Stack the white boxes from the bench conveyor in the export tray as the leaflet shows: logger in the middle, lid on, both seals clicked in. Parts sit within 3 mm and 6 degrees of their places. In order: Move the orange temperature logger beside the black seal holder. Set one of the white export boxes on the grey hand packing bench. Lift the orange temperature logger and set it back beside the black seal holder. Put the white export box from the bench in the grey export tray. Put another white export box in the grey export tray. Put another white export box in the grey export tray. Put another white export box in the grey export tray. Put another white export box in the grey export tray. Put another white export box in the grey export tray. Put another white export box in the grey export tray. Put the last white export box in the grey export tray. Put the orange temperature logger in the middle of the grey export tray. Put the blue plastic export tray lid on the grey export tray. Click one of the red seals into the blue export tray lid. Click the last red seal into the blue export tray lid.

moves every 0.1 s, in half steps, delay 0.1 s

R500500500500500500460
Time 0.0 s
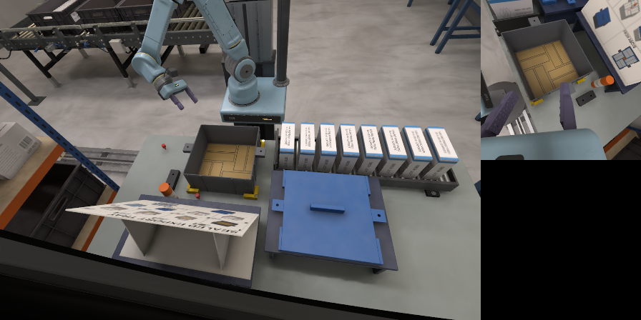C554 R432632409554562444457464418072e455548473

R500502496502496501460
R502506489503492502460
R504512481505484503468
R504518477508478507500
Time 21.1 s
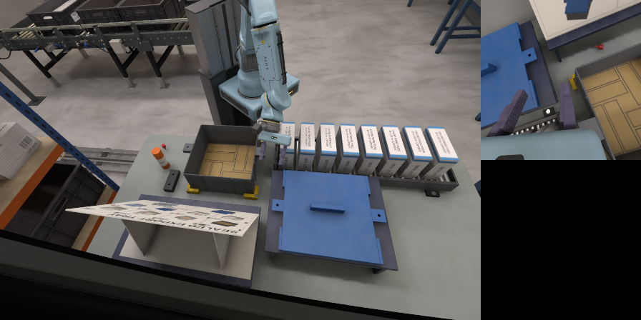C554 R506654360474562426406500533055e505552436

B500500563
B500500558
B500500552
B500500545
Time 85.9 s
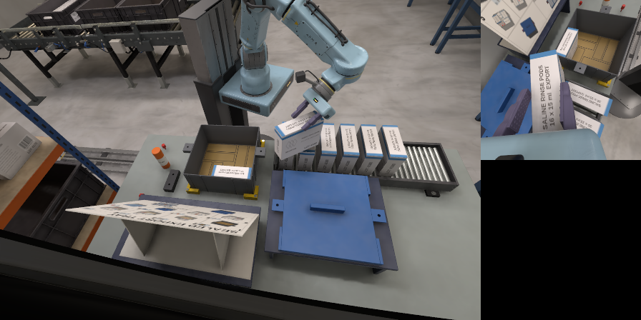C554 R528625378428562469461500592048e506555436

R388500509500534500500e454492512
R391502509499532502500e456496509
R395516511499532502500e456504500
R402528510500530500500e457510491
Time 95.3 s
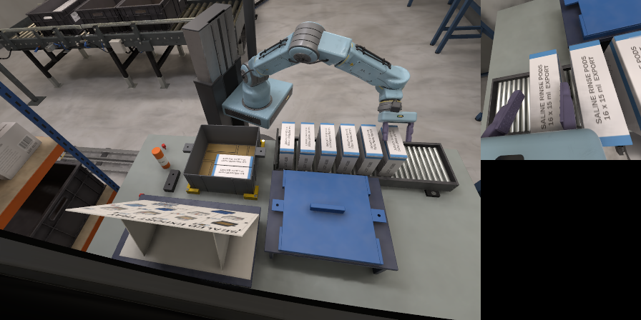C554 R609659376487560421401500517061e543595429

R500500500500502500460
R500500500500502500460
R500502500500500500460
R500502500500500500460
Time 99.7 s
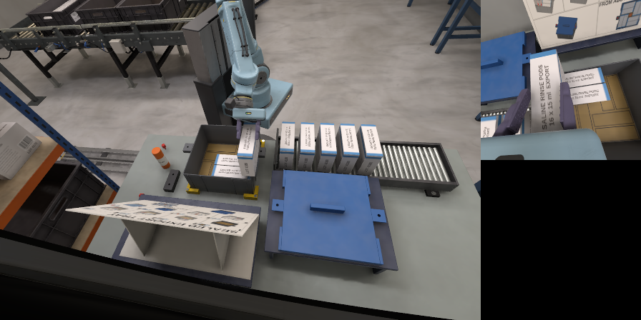C554 R485637371486559421401500517048e480560478

B493497500
B482492500
B468488500
B457484500
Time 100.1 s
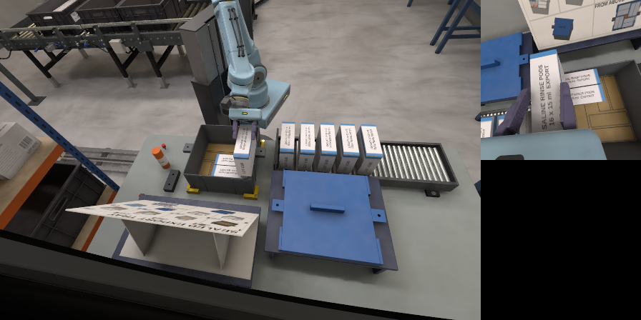C554 R479637371486559421401499517048e477560478

B450480500
B444478500
B443478500
B445479500
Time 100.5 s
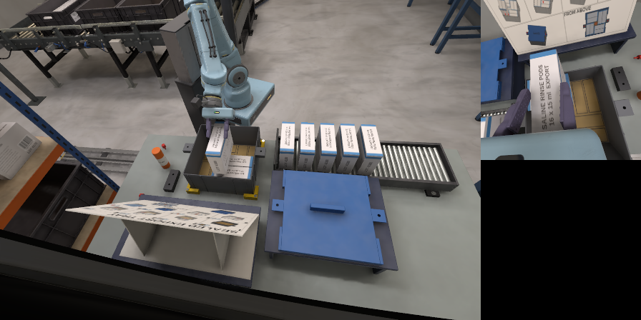C554 R455637376486559421401500517048e455560482

B451481500
B459484500
B469488500
B482493500
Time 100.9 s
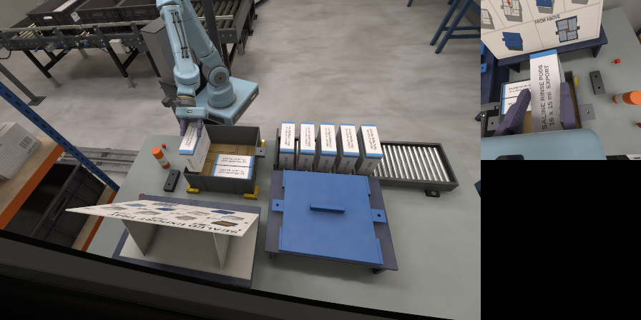C554 R434637379486559421401500517048e431560486

B494497500
hold
hold
hold
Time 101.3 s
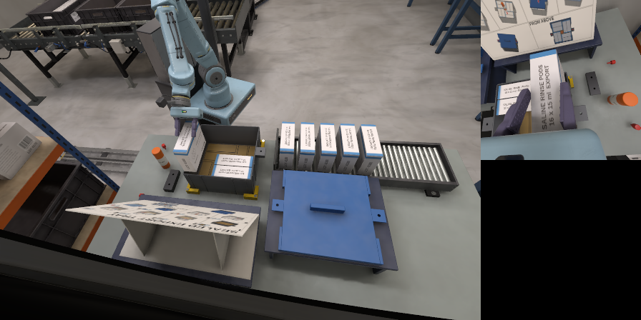C554 R431637380486559421401500517048e426560487

hold
hold
R502502504
R505508503499500502500
R506522501
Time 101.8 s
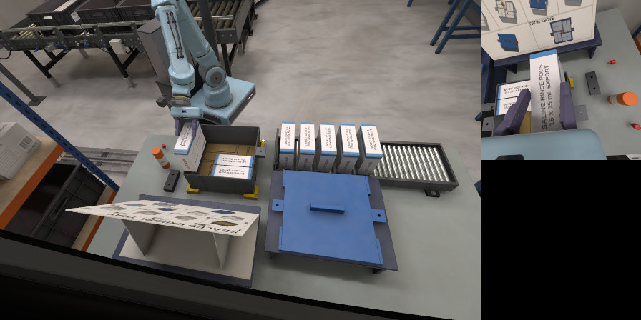C554 R431637380486559421401500517048e427560487

R506538501501500503500
R506554501501500505500
R510566499500500507500
R508576498500500507500
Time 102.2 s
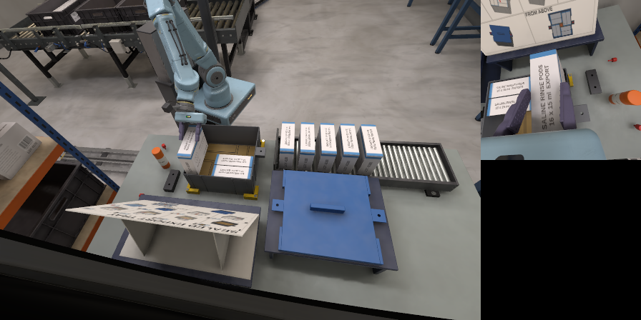C554 R432645380484559421402496517048e419564481

R506578497502498508500
R504568498500498507500e463542432
R502556497501500505500e470538444
R500542500
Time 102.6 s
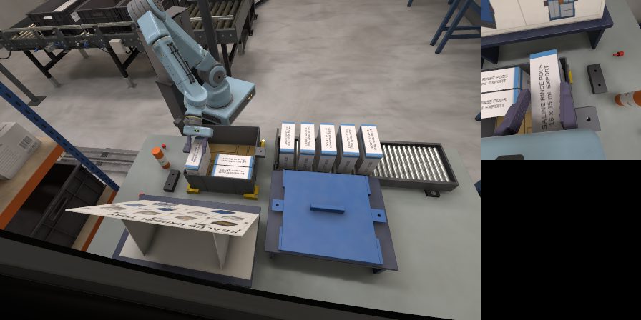C554 R433661379481558421402490517048e410572465

R500530500
R500516500
R500508500
hold
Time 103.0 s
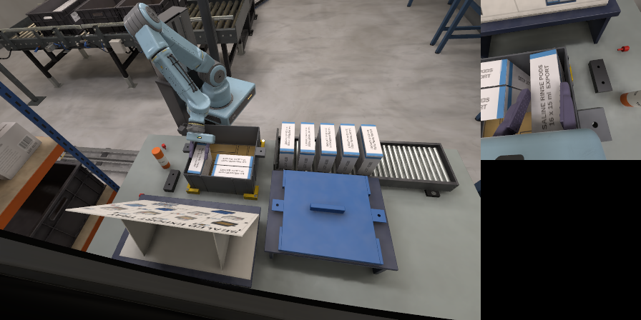C554 R433669379480558421402489517048e407577458

R499500502
hold
hold
R500500500500500500513
hold
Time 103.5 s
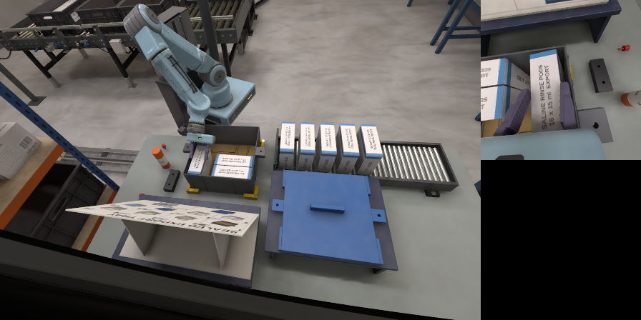C554 R433669379480559421402489517048e407578458

hold
hold
R500496500
R500484500
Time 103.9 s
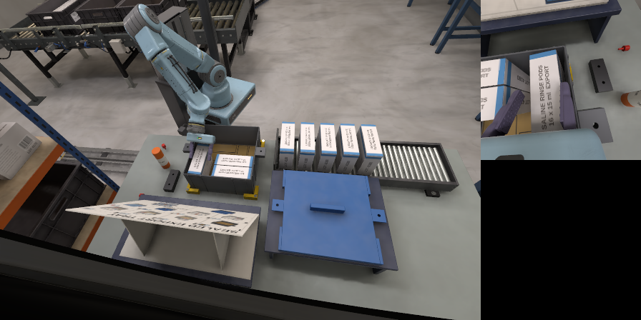C554 R433669379480559421402489517061e407578458

R504470500
R523464500
R547468499
R575476502498500499500e542488495
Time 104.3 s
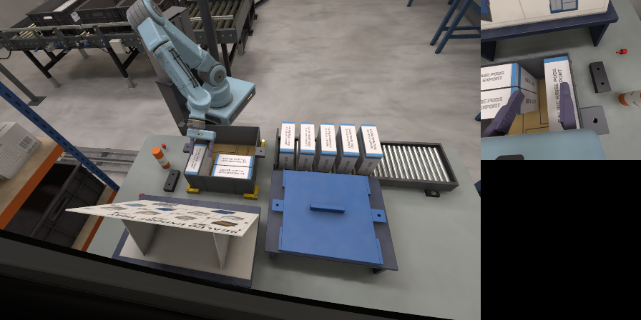C554 R437663379480558421402489517061e410574462

R593482503499500497500e548494481
R603484502e554496474
R605484503498500499500e555500472
R606484504e556504470
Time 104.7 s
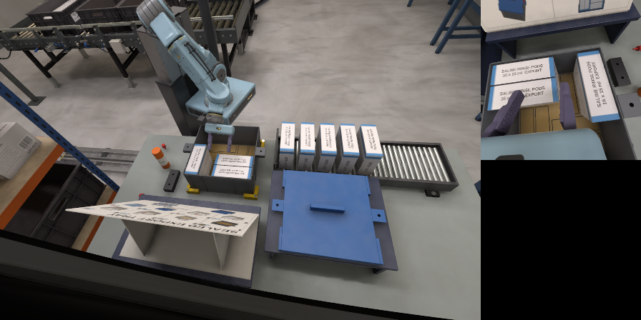C554 R457659380481558421402490517061e421572459

R605484503499500497500e556506470
R607484502e557508469
R607486502e558512467
R607486502499500497500e562514469
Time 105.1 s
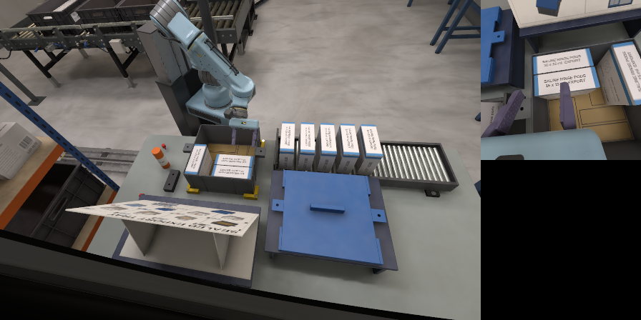C554 R481655380482558421402492517061e433573452

R607486502e564516470
R609490503e567522467
R610496501498500499500e572526468
R607500502499500497500e574528471
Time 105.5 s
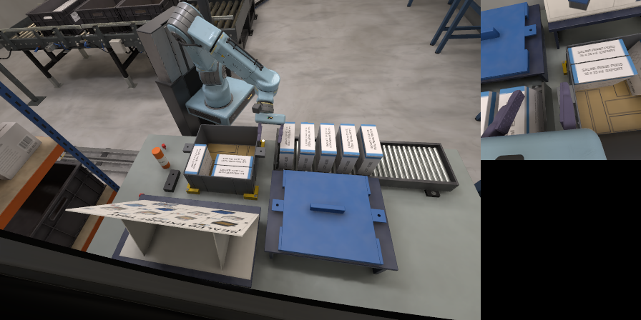C554 R504653381482558421402493517061e448577445

R611500504499498497500e578530473
R607500502e578532478
R609500503497500498500e582536483
R609502503498500496500e583538488
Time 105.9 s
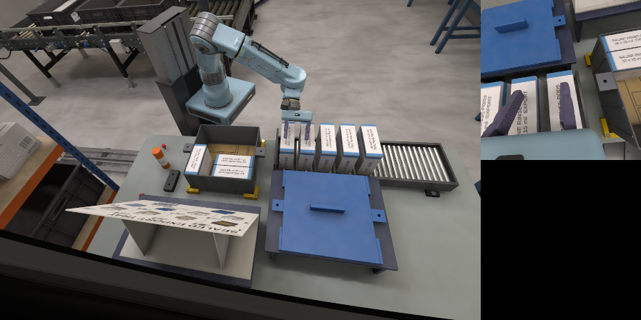C554 R528653382483558420402495517061e464583439

R607502502e583540493
R607500502e583542497
R609500503499498497500e586546503
R609500503e587550509
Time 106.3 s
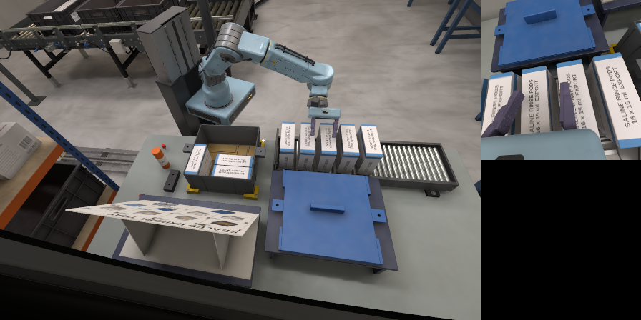C554 R552653383484558420402497517061e483592437

R609500503497500498500e589554514
R606502504497500498500e590558520
R599502504e584560523
R587500502499498497500
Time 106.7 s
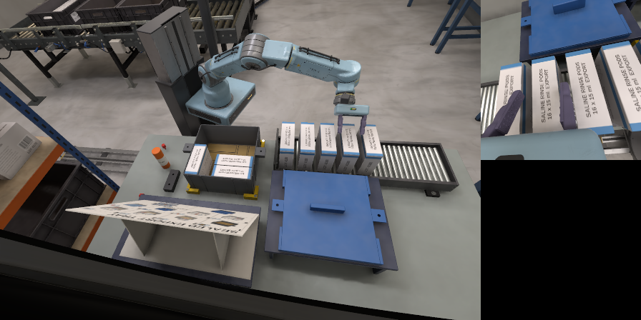C554 R575653384485558420402498517061e502604441

R567500500
R549498499
R537500500498500499500
R523500500
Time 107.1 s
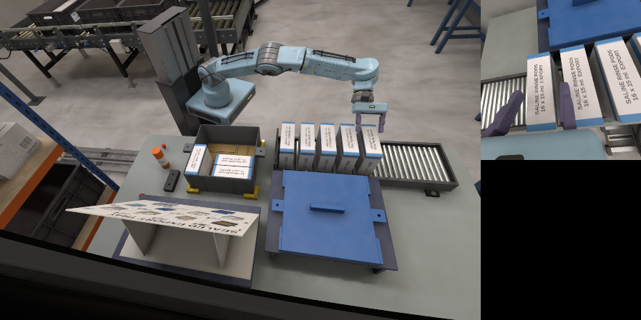C554 R589653384486558420401499517061e516615446

R514500499
hold
R503500499
hold
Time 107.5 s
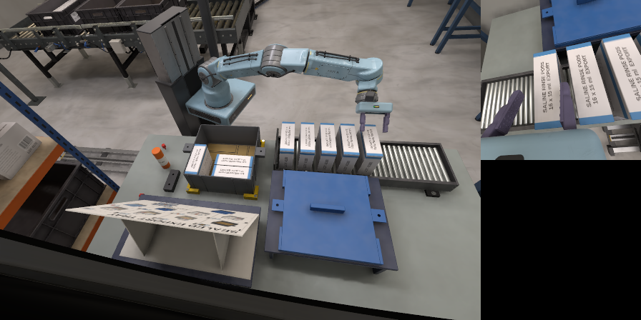C554 R591653384486557419401500517061e520619448

hold
R500506496
R499512490
R499518481500502500500
R500518477
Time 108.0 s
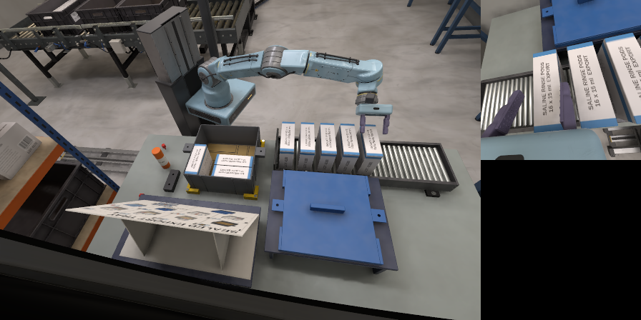C554 R591655383486557419401500517061e520620448

R501518482
R502510489
R501504494
hold
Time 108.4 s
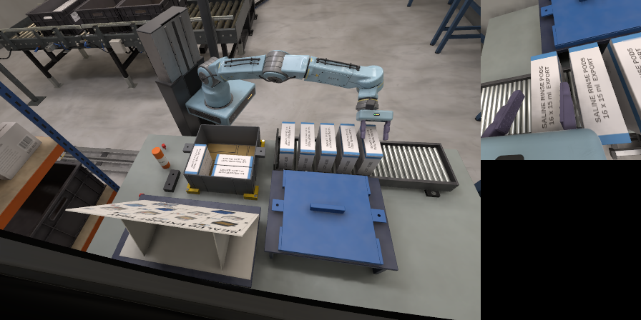C554 R591658379485557419402500518061e522624447

hold
hold
R500500500500500500460
R500500500500500500460
R500500500500500500460
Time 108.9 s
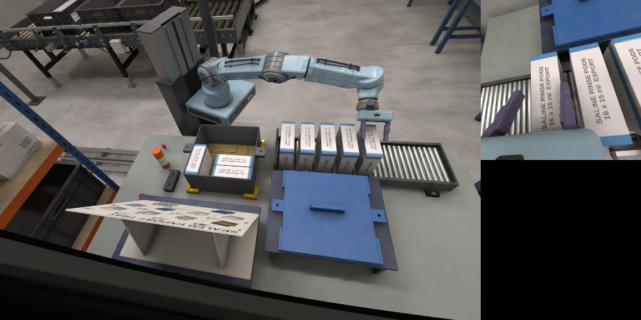C554 R591658379485557419402500518058e522624447

R500500500500500500460
R500500500500500500490
R500500500500500500490
R500492500500500500490
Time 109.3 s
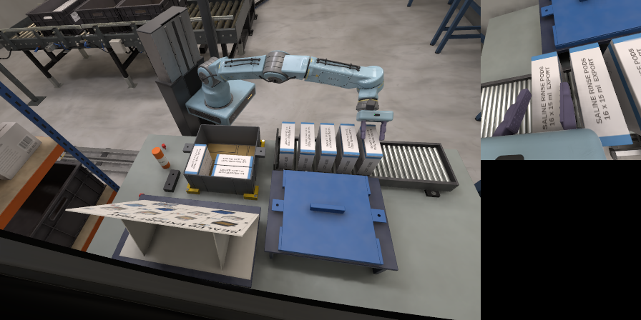C554 R591658379485557419402500518048e522624447

R500476500
R499450502
R497428501
R493412500
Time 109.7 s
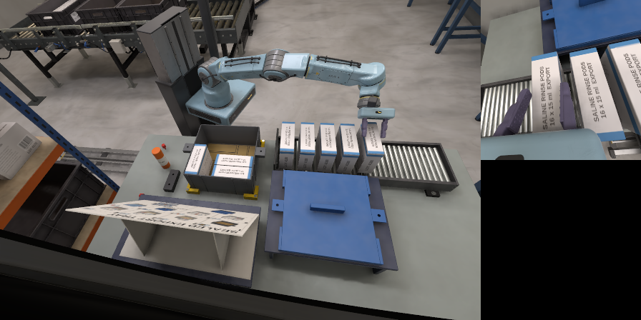C554 R591653379485557419402500518048e522623448

R488398500
R481402501e495474513
R473414498498500499500e482466503
R464442498e460450489
